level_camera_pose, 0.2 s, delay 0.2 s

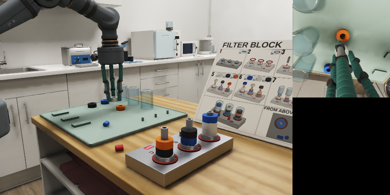R -134 213 957, 2 100 1, 19 1 -98, 33. Base. Camera 267, 0 22 98, 100 2 0
R466553489502600501519501402033 B500500500

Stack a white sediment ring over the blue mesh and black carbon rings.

R478548468501600500519500402028
